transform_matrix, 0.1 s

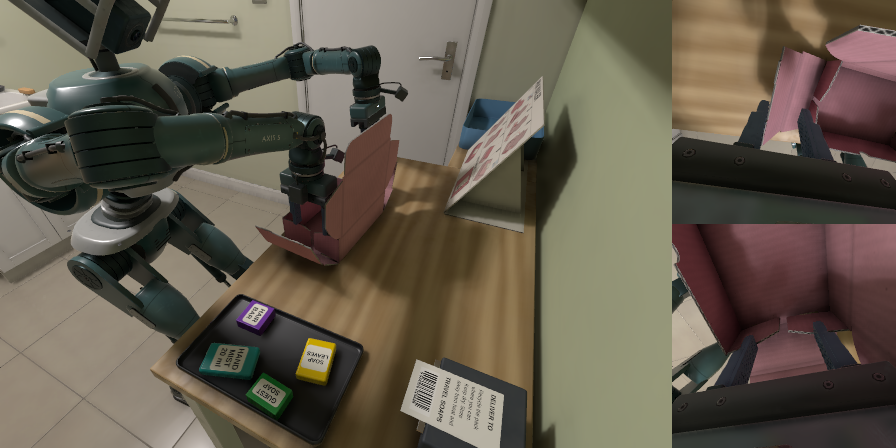R 452 -50 77, 0 -1 -100, 95 -31 1, 68. L 539 225 141, 13 -4 -99, -29 -96 0, 36. Base. Camera 643 -589 509, -20 77 -61, 97 23 -2
right matrix: 0.308 0.951 0.004 0.452 0.951 -0.308 -0.007 -0.050 -0.005 0.006 -1.000 0.077; gripper: 0.068
left matrix: 0.948 -0.290 0.134 0.539 -0.287 -0.957 -0.039 0.225 0.140 -0.001 -0.990 0.141; gripper: 0.036
base: 0.000 0.000 0.000

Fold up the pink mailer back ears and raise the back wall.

right matrix: 0.308 0.951 0.000 0.452 0.951 -0.308 -0.007 -0.050 -0.006 0.002 -1.000 0.068; gripper: 0.069
left matrix: 0.954 -0.299 0.019 0.551 -0.299 -0.954 -0.003 0.266 0.019 -0.003 -1.000 0.129
